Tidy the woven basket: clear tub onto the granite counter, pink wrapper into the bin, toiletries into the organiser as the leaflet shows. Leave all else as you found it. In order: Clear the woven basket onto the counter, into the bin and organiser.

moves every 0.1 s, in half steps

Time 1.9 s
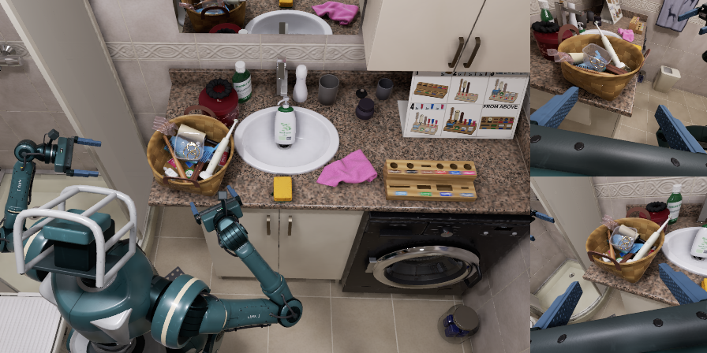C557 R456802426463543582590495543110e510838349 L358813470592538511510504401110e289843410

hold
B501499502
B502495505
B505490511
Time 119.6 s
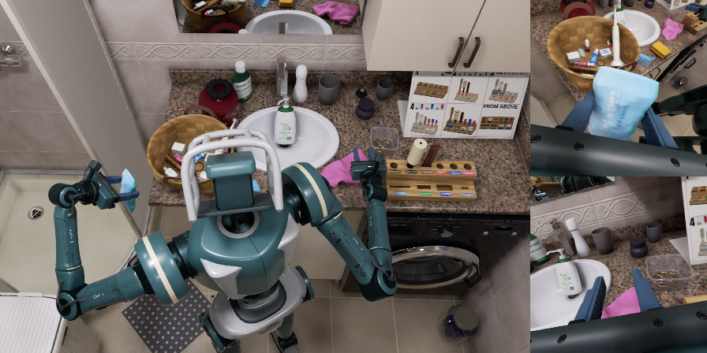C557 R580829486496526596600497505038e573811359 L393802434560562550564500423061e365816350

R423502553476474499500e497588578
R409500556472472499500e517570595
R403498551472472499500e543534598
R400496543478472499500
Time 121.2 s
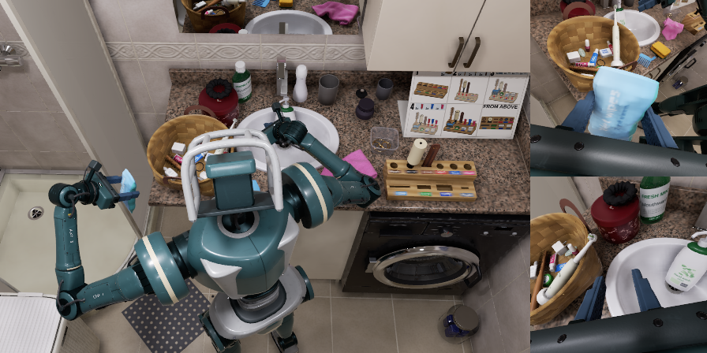C557 R490823505449565556575502566038e575825444 L393802434560562550564500423061e365816350

R397502470476492483500
R395504468474492483500
R393504465474492485500
R393500467476490485500e385474573
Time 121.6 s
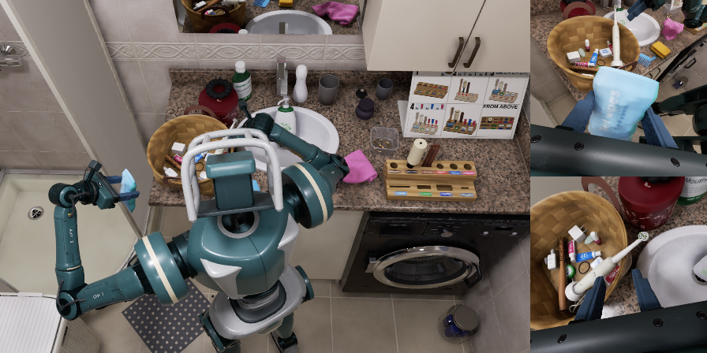C557 R468824498456580540572505569038e550825463 L393802434560562550564500423061e365816350

R393500467476490483500e399448573
R395500470476492483500e402436565
R395500468474492485500e401432551
R395500468474492485500e399432539
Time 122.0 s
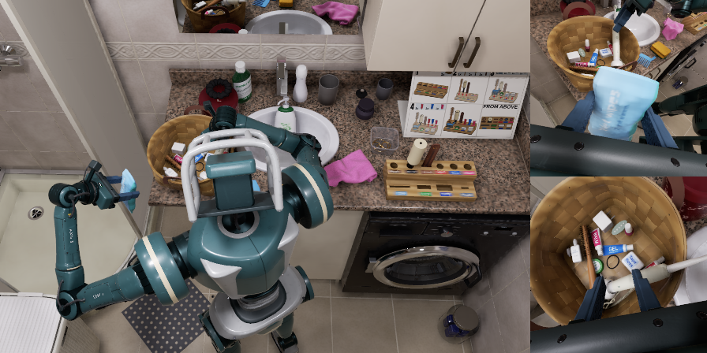C557 R444824491466591522569508572038e528812477 L393802434560562550564500423061e365816350

R395500470476492485500e393442520
R408516473477494487500e409456507
R434542478483496492500e442484495
R463548490490498497500e471504491
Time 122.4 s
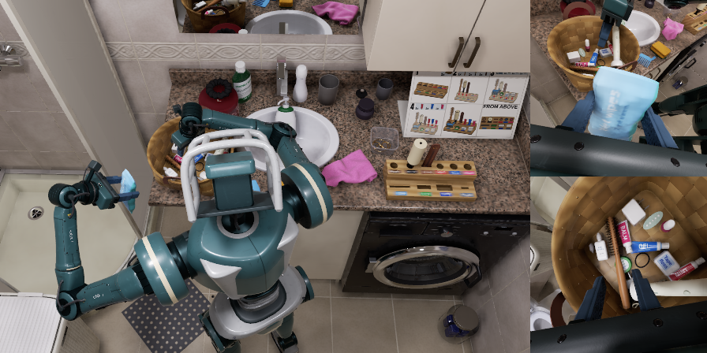C557 R426828485476597507567511573038e509803479 L393802434560562550564500423061e365816350

R485528494
hold
hold
hold
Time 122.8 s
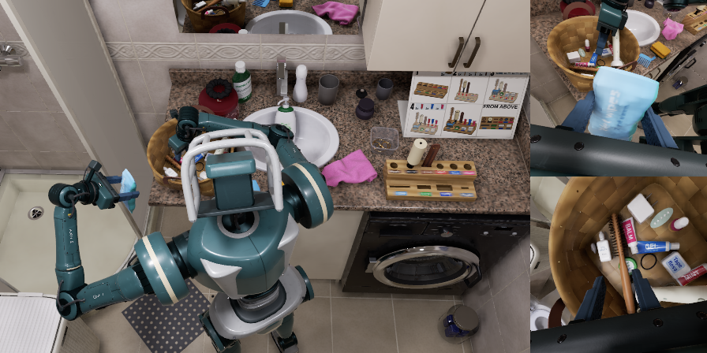C557 R424832485476597505567512573038e508804478 L393802434560562550564500423061e365816350

R496516500490498485496
R494532499479498469500
R492538499474498463500
R494536497474498463500e429462484
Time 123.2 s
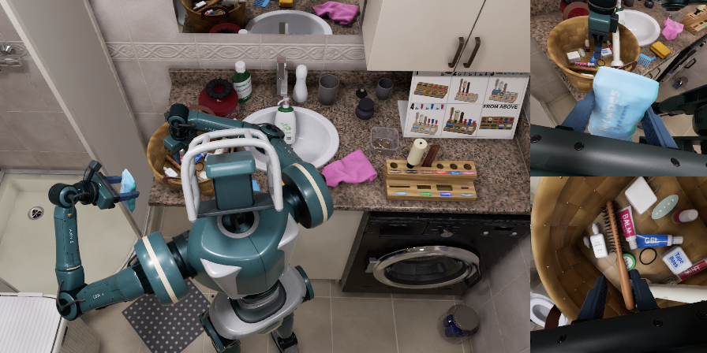C557 R423838485494600493568509573034e498800476 L393802434560562550564500423061e365816350

R498536496474500463500e426460477
R500536496478500465500
R501544492486500480500
R505550491497500494500
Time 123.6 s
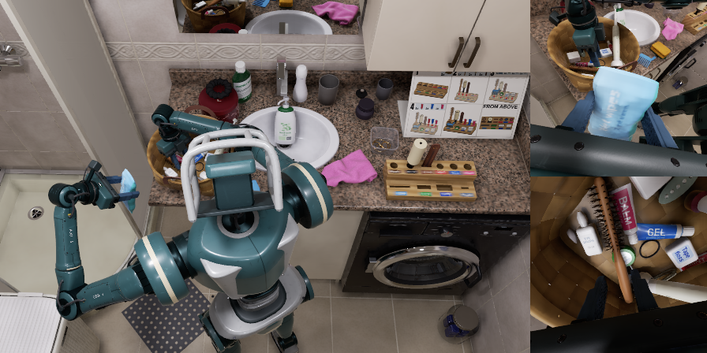C557 R423846483517596477569504572034e484795470 L393802434560562550564500423061e365816350

R511556491
R509552491
R505534493
hold
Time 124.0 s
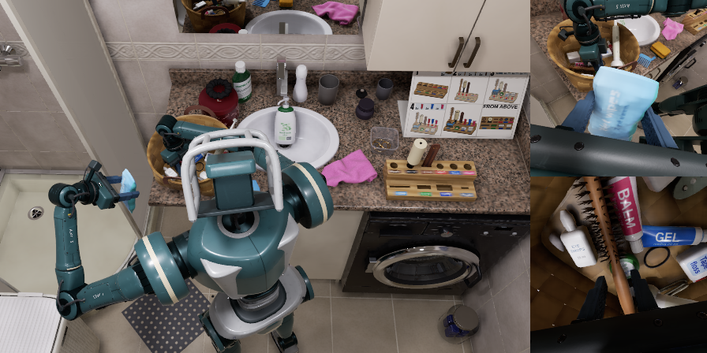C557 R425856481518596478569504572034e486800469 L393802434560562550564500423061e365816350

hold
hold
R500502500
R502506500
R502508498
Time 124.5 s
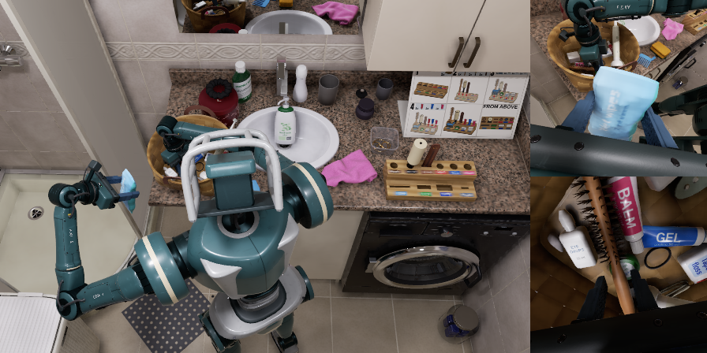C557 R425857481518596478569504572034e486800469 L393802434560562550564500423061e365816350

R502510498498502500500
R502508498
hold
hold
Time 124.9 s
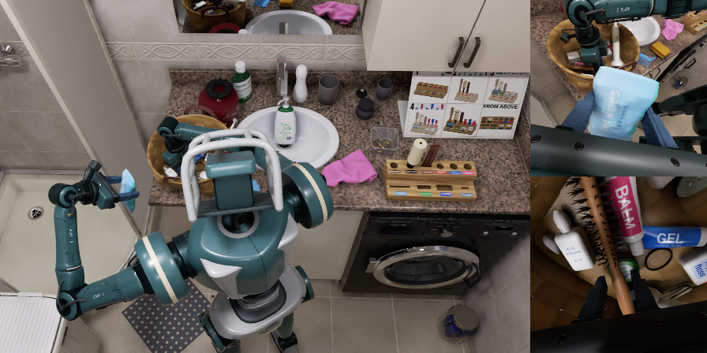C557 R425858481518596477570504571034e487801469 L393802434560562550564500423061e365816350

R500500498500500500493
hold
R500500500
R500500500500500500493
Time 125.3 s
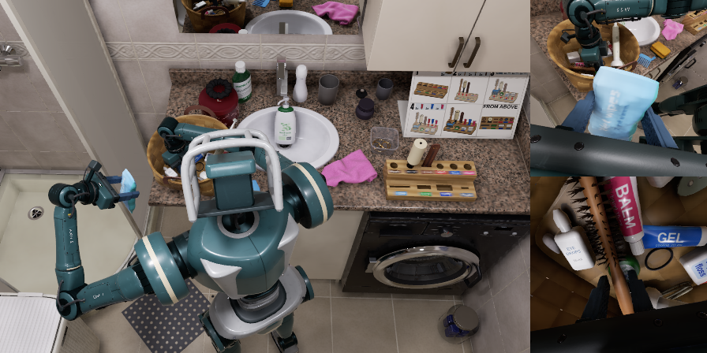C557 R425858481518596477570504571023e487801469 L393802434560562550564500423061e365816350

R500500500
R500500500500500500493
hold
hold
R500492500
